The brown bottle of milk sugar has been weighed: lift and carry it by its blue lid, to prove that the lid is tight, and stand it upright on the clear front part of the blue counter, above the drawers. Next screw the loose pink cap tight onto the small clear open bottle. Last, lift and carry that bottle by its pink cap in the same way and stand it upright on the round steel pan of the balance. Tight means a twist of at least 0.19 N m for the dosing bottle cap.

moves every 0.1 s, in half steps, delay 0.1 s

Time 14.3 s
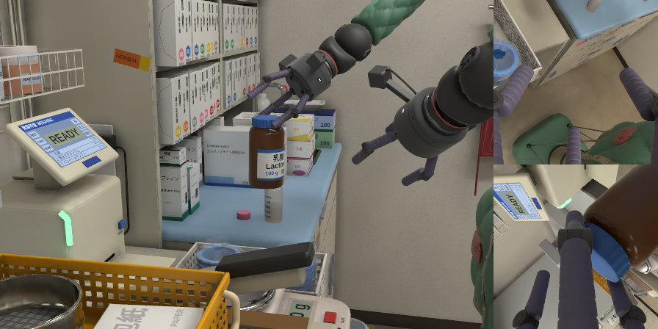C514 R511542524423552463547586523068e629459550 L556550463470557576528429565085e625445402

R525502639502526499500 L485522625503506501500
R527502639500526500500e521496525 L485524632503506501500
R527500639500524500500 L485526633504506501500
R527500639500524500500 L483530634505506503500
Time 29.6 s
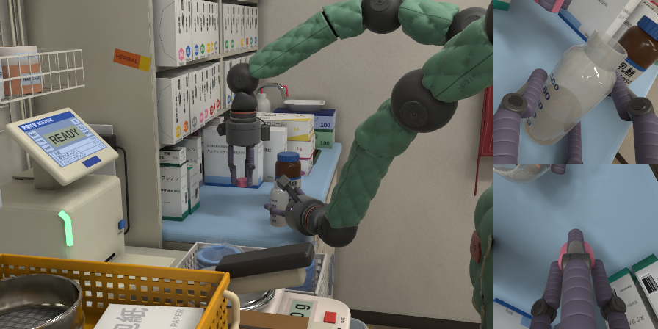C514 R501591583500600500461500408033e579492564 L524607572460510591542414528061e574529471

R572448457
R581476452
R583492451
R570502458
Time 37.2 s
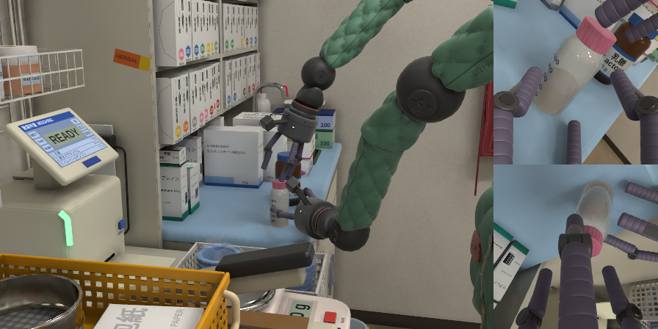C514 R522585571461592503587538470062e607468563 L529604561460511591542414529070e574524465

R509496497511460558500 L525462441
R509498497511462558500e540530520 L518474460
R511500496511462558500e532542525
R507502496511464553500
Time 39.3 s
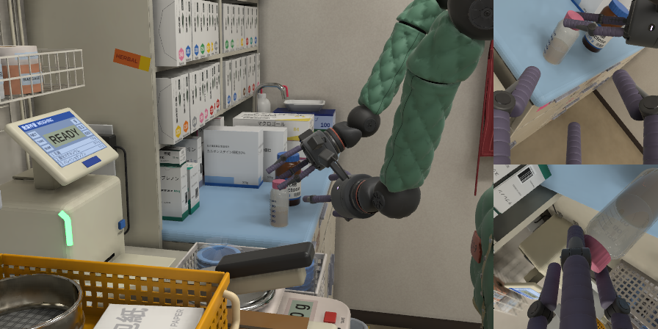C514 R521589570416553486552585509040e616481572 L545587529464531588537418544074e583491438

R501450497 L536450374478502490506
R501414497 L527454371480500492500
R501386497 L520458369483500493503
R501368496 L514462371483498493500
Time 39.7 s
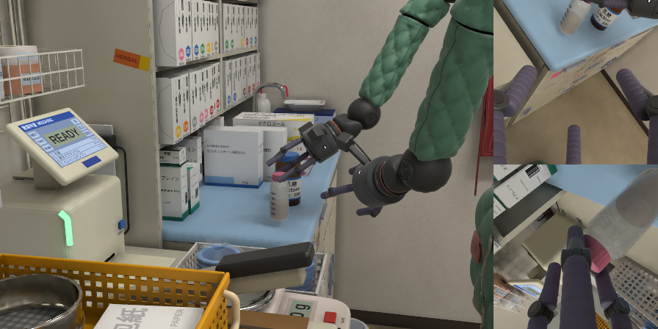C514 R521583570416553486552585509040e618476571 L552579508467544584533422554080e593475422

R501362489500498500500 L511464374485498494500
R496368468500492500500 L507470394488498496500
R491382442501488502500 L507476420491498497500
R485412410501482502500 L503486453
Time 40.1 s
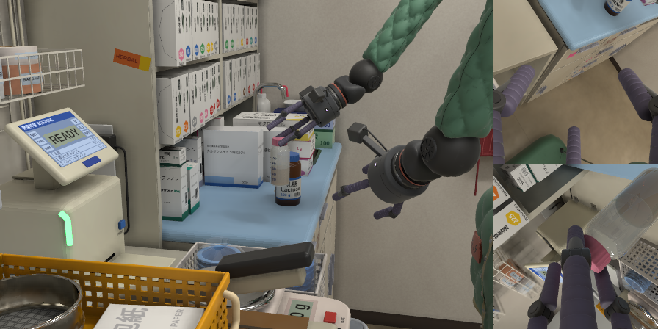C514 R521560568417553485552585510040e627461565 L554573487468552579530426560083e601464410

R479442385500476500500 L503492476
R477470368498474501500
R476486363498472501500
R479496360498472501500e465510471
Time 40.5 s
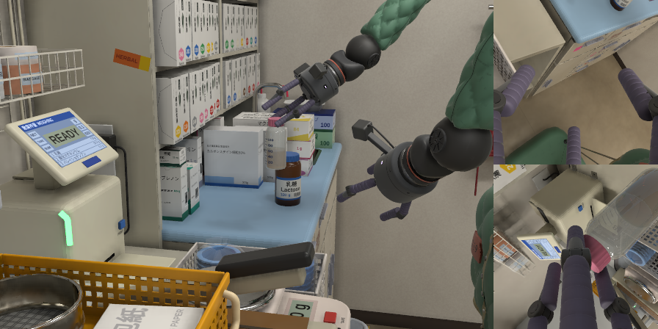C514 R517549550419553476551585516040e628454560 L554572481468554578529427562083e604461407

R479496360500472500500
R478496358500472500500
R477496360501472502500
R477498360499470503500
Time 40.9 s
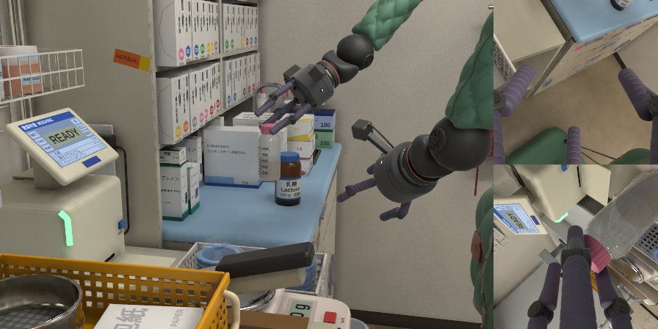C514 R513548526424554463548584524040e622455555 L554572481468554578529428563083e604461407

R477496360498470501500
R477496360498472501500
R477496360500472500500
R479496361500472500500
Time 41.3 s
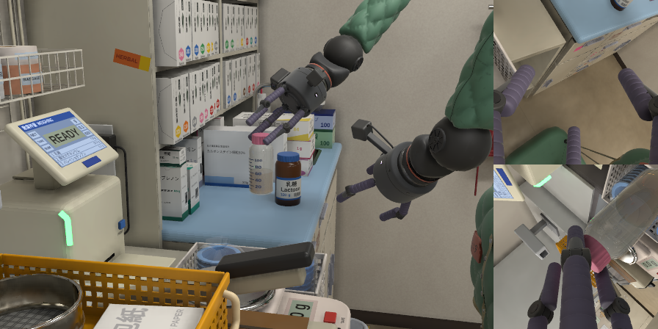C514 R508548502432553450543585532040e612456549 L554572481468554578529428563083e604461407

R479496361501472502500
R477496362499472503500
R479498361498472501500
R477496362498472501500
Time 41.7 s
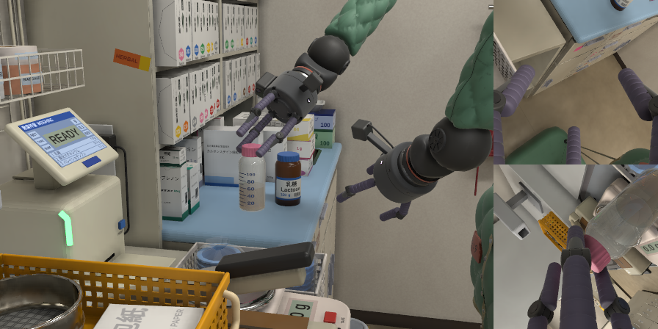C514 R504548478441554440537584539040e602458539 L554572481468554578529428563083e604461407

R478496364500472500500
R479500368500474500500
R480504376500478500500
R482512384498484501500
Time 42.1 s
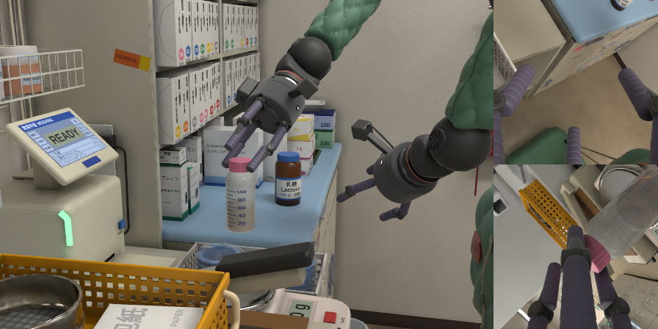C514 R500549454452554431531584544040e591462528 L554572481468554578529428563083e604461407

R484518396499490503500
R486520414499494503500
R489518434
R492512463
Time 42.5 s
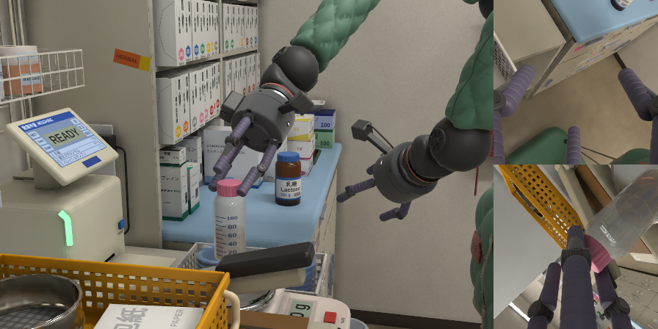C514 R497552435458554427527584547040e583467516 L554572481468554578529428563083e604461407

R499504484
hold
hold
hold
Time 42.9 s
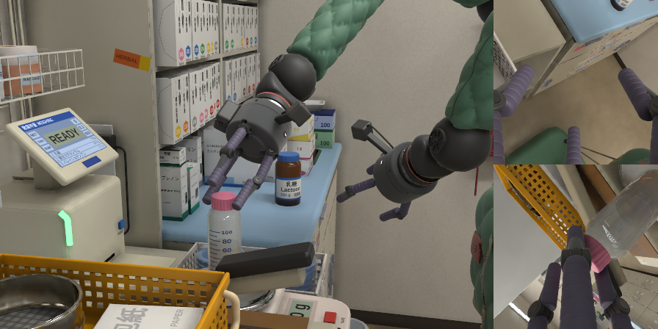C514 R495554430457553427526585546040e582470513 L554572481468554578529427562083e604461407

hold
hold
hold
R504498505 L502498506
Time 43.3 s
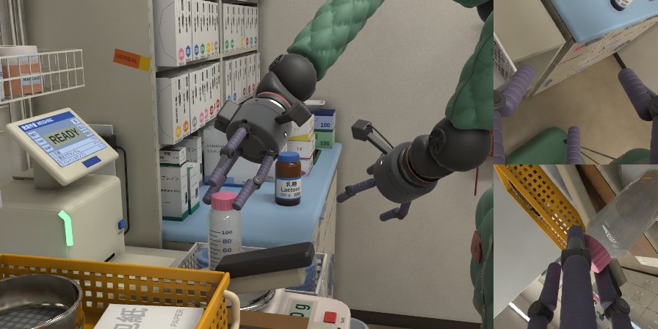C514 R495554430457553427526585546040e582470513 L554572481468554578529427562083e604461407

R503498508
hold
hold
hold
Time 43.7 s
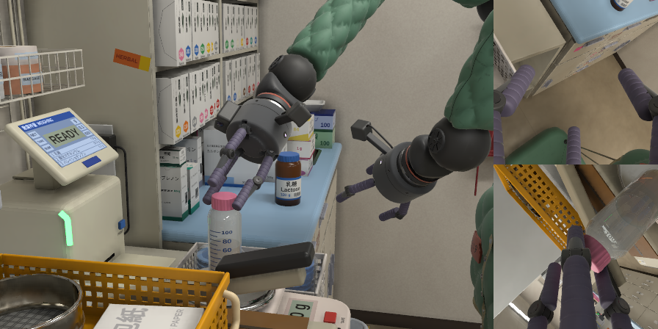C514 R495554431457553427526585546040e582470513 L554572482468554578529427562083e604461407

R504496501
hold
hold
hold
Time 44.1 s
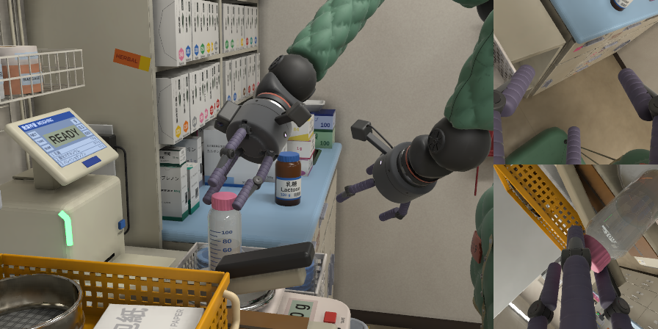C514 R495554431457553427526585546040e582470513 L554572482468554578529427562083e604461407

hold
hold
R503506501
R503516501
R503524501
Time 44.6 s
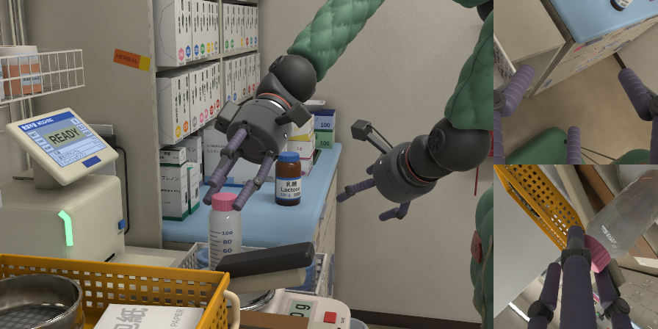C514 R496555431457553427526585546040e582470513 L554572482468554578529427562083e604461407

R503522501
R503514503
hold
hold
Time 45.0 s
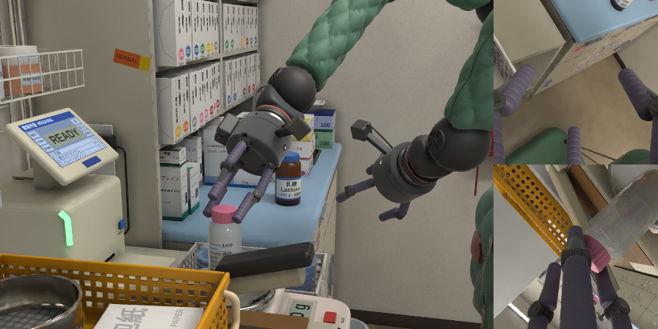C514 R495559431457553427526585546040e580473512 L554572482468554578529427562083e604461407

hold
L503496501
hold
R504500501
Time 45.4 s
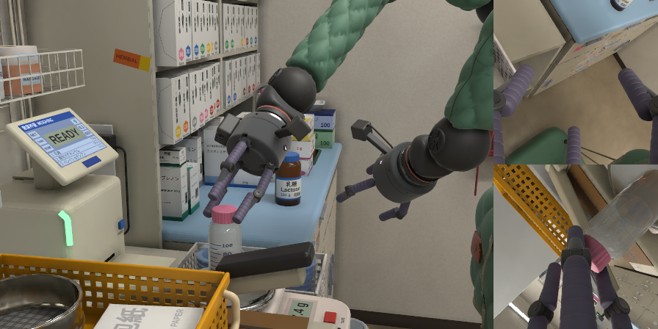C514 R495559431457553427526585546040e580473513 L554572482468554578529427562083e604461407

hold
hold
hold
R504500501500500500525
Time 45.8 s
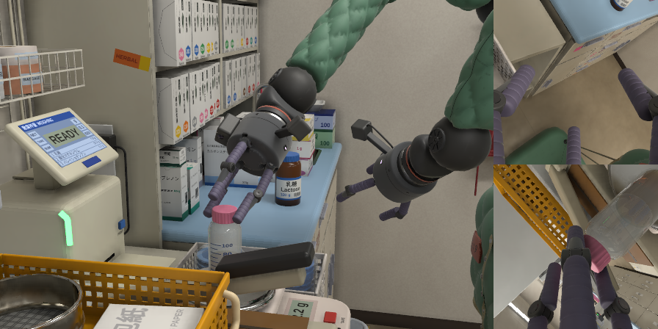C514 R495559431457553427526585546040e580473513 L554572482468554578529427562083e604461407

hold
hold
hold
hold
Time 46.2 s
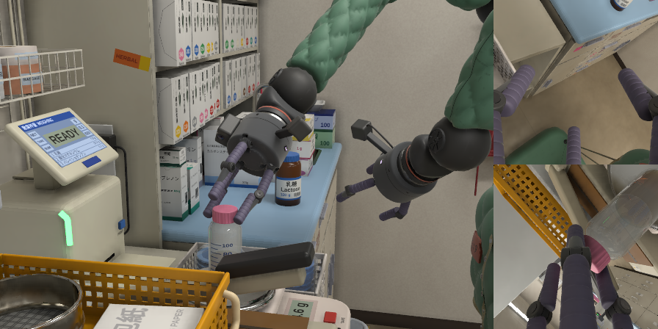C514 R496559431457553427526585546047e580473513 L554572482468554578529427562083e604461407

hold
R503492503
R509480514
R518466528500500500505
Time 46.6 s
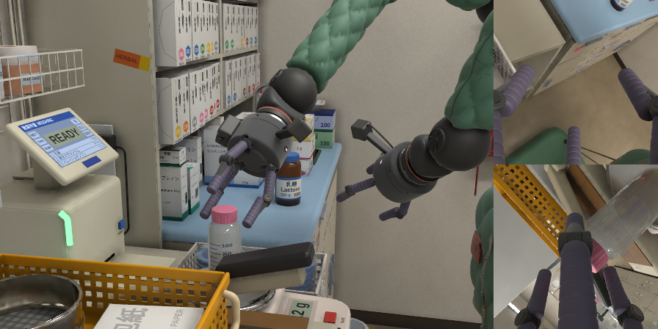C514 R496559431457553427526585546065e580473513 L554572482468554578529427562083e604461407

R528444547
R537428561500500500512
R542420570
R542420570500498500503
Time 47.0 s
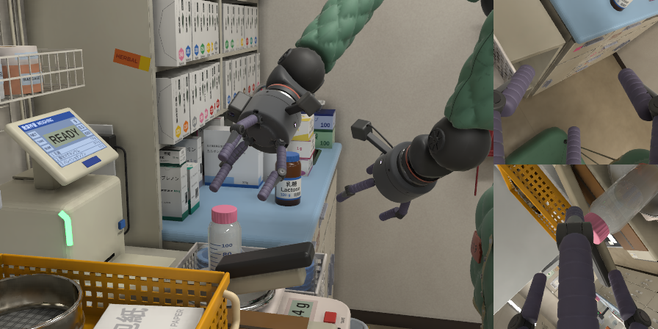C514 R500550439457553427526585546077e585466518 L554572482468554578529427562083e604461407

R537432560 L503498501
R529448543
R517470526
hold
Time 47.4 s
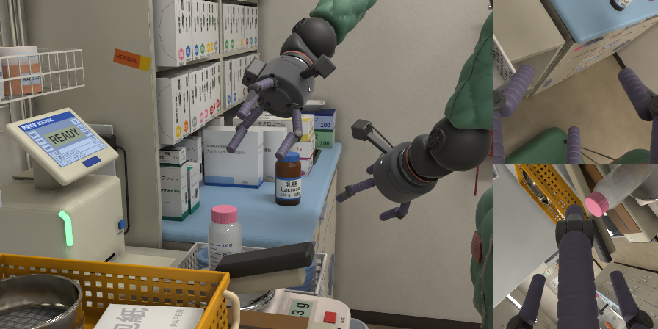C514 R506539448457553427526585546080e594457526 L554572482468554578529427562083e604461407

R504492505
hold
hold
hold
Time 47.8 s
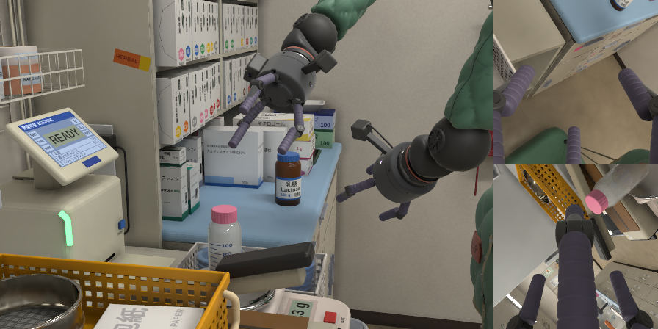C514 R506538449458553427526585546080e595456528 L554572482468554578529427562083e604461407

hold
hold
hold
hold
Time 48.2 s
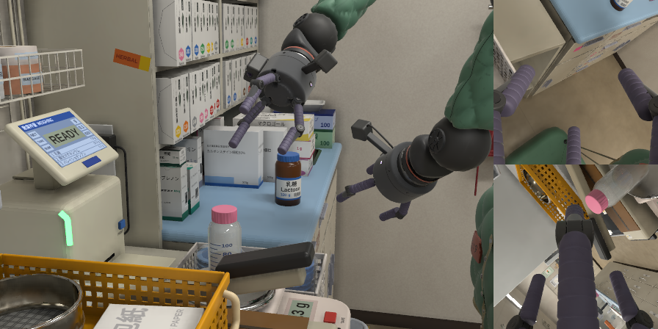C514 R506538449458553427526585546080e595456528 L554572482468554578529427562083e604461407

hold
